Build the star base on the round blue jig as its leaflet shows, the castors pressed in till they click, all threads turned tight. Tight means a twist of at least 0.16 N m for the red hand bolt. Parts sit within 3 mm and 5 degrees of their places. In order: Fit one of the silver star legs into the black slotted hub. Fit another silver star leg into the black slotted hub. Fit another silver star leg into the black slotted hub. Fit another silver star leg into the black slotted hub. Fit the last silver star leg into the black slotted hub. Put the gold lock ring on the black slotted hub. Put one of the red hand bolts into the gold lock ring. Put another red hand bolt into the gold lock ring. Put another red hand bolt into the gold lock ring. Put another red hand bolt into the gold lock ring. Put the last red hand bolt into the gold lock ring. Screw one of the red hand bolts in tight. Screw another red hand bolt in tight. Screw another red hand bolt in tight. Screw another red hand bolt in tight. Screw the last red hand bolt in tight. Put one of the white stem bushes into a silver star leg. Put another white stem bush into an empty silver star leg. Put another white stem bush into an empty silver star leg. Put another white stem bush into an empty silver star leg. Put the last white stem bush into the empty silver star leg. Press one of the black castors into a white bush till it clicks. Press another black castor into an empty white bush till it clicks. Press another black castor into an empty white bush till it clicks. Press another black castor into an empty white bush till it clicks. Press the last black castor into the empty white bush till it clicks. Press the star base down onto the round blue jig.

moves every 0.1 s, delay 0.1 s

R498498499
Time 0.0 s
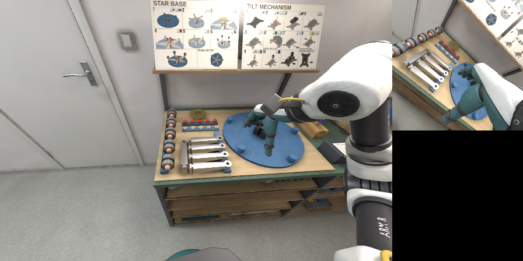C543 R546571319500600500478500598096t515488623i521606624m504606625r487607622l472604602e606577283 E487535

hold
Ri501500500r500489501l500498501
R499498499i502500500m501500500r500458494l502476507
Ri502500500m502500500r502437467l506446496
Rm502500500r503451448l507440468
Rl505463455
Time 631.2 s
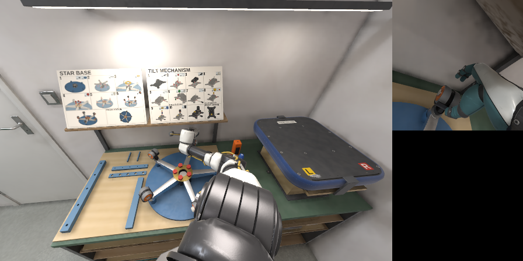C538 R492658430506595529518470594074t515502625i524591626m506591625r490540565l479539559e533610328 E435538

R488503455493494501500
R486512450492493501500
R486516447491492501500
R485514447491492501500
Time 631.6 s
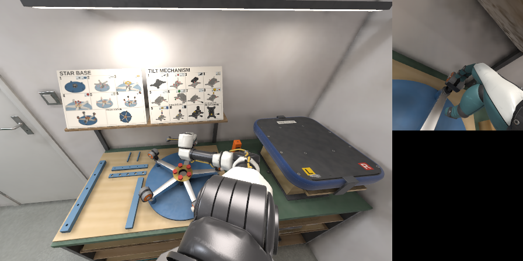C538 R487660412503598521509479597074t515502625i524591626m506591625r490540566l479539559e545604328 E435538

R485511446491492501500
R485509446491492501500
R485508447491492500500
R485507450491493500500
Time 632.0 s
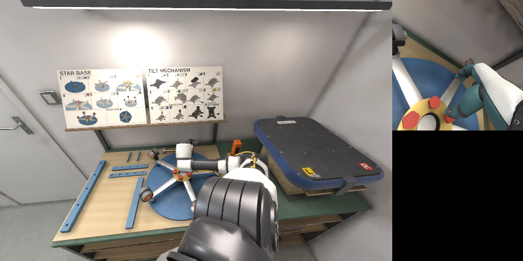C538 R481665390500600509498491600074t515502625i524591626m506591625r490540566l479539559e552603324 E435538

R487506460493494500500
R491504471495495500500
R495502485
hold
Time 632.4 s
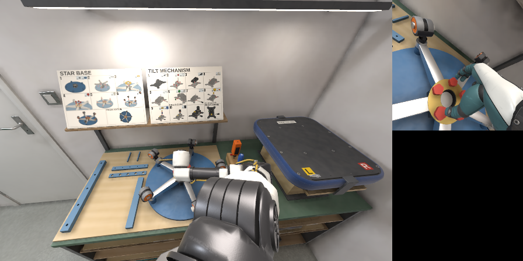C538 R477668375499600501490499600074t515502625i524591626m506591625r490540566l479539559e554608319 E435538

hold
hold
hold
hold
hold
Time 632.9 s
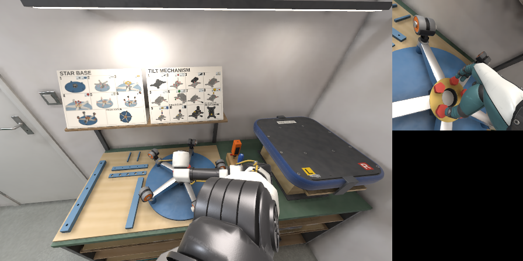C538 R477668375499600500490500600074t515502625i524591626m506591625r490540566l479539559e554608319 E435538

R497499499
hold
hold
hold
R499506499499500499500
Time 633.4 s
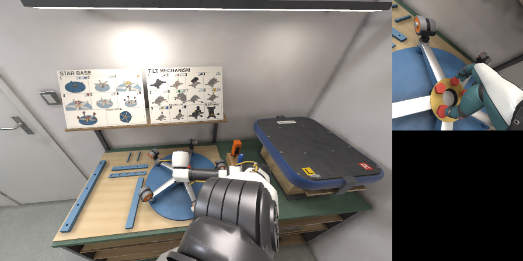C538 R477668375499600500490500600074t515502625i524591626m506591625r490540566l479539559e554609318 E435538

R499513499
R500517499
R499515499
R500514498
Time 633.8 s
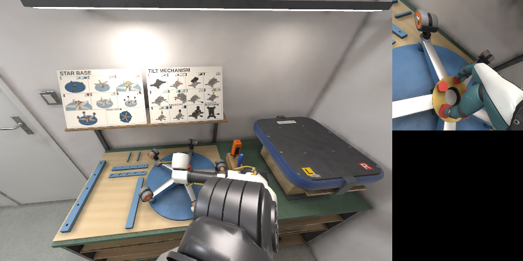C538 R476672375500600500490500600074t515502625i524591626m506591625r490540566l479539559e551614315 E435538

R501517498m501501501
R502518499499501499500t502501500
hold
R498500501500500500500t503500500i500501500m502502502
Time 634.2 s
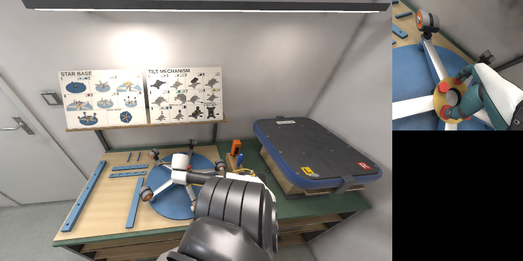C538 R475673377500600500490500599075t513501624i524591626m505591624r490540566l479539559e549616315 E435538

hold
R498501501t502500500
Rt499500500
Rt499500500
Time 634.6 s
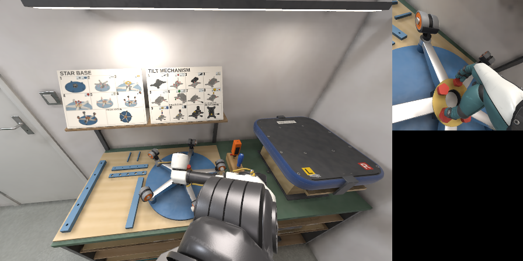C538 R475673376500600501490499599074t516501624i524592626m507590625r490540566l479539559e550615314 E435538

Rm500503500
R499499499t500501500i500499500m500501500
R499493499m499500500
R499483500m500499500
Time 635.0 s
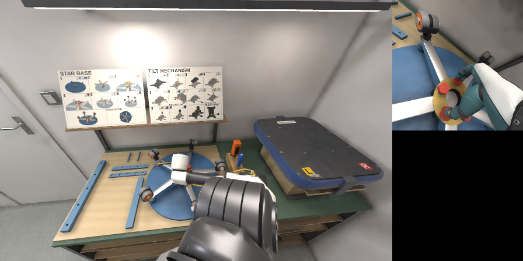C538 R476673376500600501490499599076t515501624i524592626m507593625r490540566l479539559e550615314 E435538

R494468499499500500500m500499500
R487455497m500499500
R482448495
R481448495499500499500
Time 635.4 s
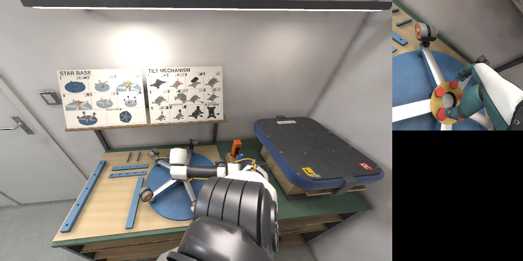C538 R473662375500600500490500600074t515502624i524591626m507592626r490540566l479539559e552607322 E435538

R484456496
R487467497
R492481498499501500500
R496491499
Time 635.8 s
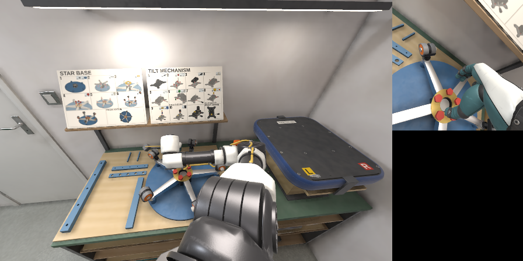C538 R468644374500600499490501600074t515502624i524591626m506591626r490540566l479539559e550594332 E435538

hold
hold
hold
B499500498
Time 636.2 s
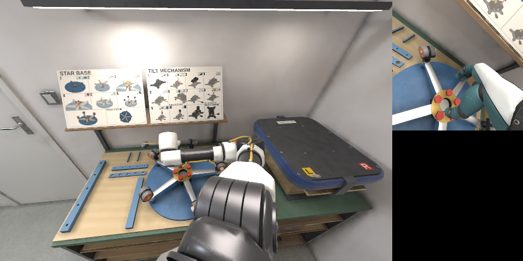C538 R467642374500600499491501600074t515502624i524591626m506591626r490540566l479539559e549592334 E435538

B496502490
B490505476
B484508461
B478511448
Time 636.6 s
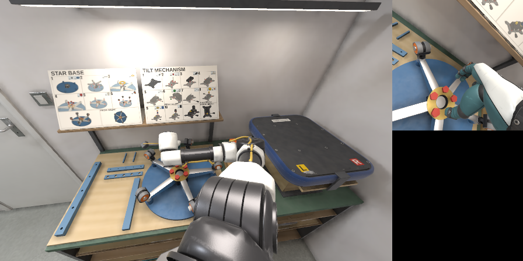C538 R468643373501600498491502600074t515502624i524591626m506591626r490540566l479539559e549592334 E435538

B474514437
B471516429
B469518423
B469518423
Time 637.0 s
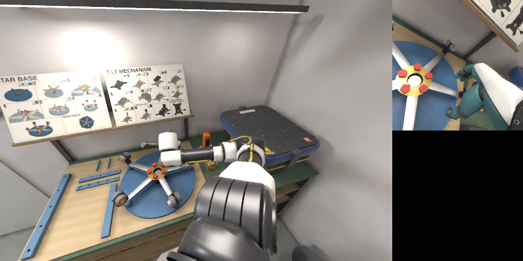C538 R467642373500600499491502600074t515502624i524591626m506591626r490540566l479539559e545592336 E435538

B470517426
B472515431
B476513441
B481511452
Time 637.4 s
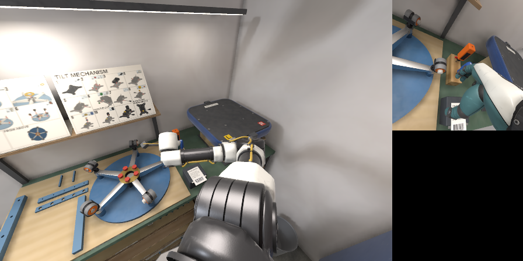C538 R467642374500600499491501600074t515502624i524591626m506591626r490540566l479539559e545592337 E435538

B487507466
B492504480
hold
hold
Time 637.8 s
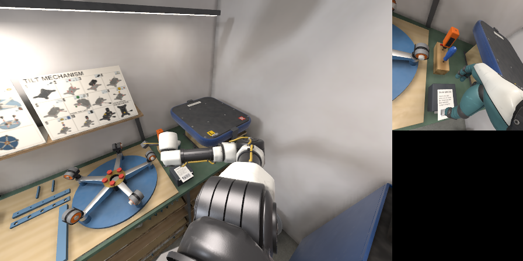C538 R467642375500600499491501600074t515502624i524591626m506591626r490540566l479539559e548593335 E435538

hold
R498499498
hold
hold
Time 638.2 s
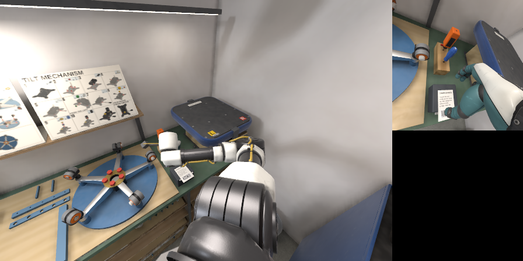C538 R467642374500600499491502600074t515502624i524591626m506591626r490540566l479539559e550592333 E435538

hold
hold
hold
E502500
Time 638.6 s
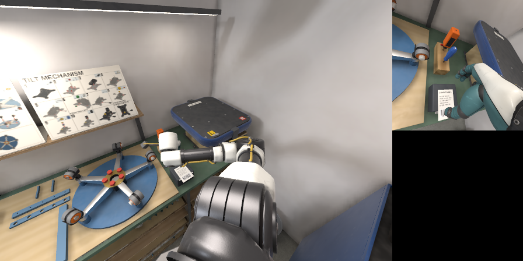C538 R467642374500600499491501600074t515502624i524591626m506591626r490540566l479539559e549593334 E435538

E517502
E544506
E579511
E612515
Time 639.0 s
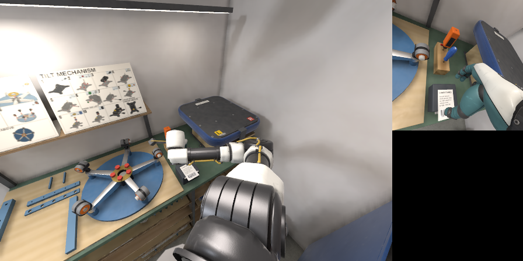C539 R481642376500600499500501600074t515502624i524591626m506591626r490540566l479539559e559592329 E440538

E635518
E645520
E641519
E623517
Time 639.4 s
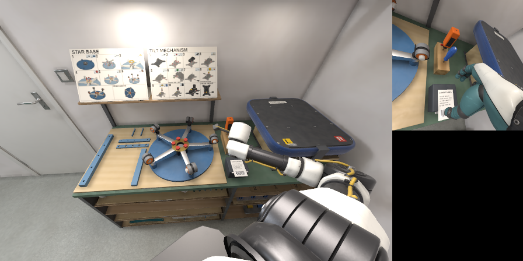C543 R561640365499600499552501585074t515502624i524591626m506591626r490540566l479539559e604591284 E471542

E593513
E556508
hold
hold
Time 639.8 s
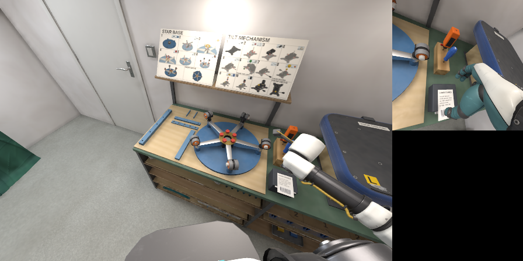C546 R609639333499600499580501560074t515502624i524591626m506591626r490540566l479539559e618589241 E493546

hold
hold
hold
hold
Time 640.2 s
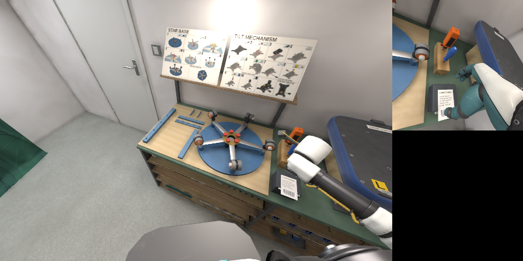C546 R611639330499600499581501558074t515502624i524591626m506591626r490540566l479539559e618589239 E494546

hold
hold
hold
hold
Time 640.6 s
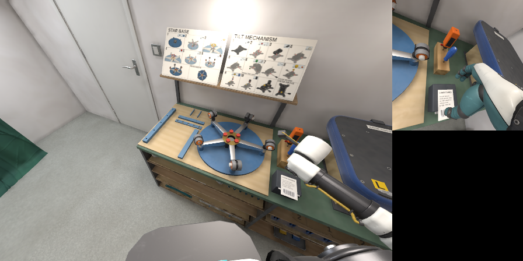C546 R611639330499600499581501558074t515502624i524591626m506591626r490540566l479539559e618589239 E494546

done
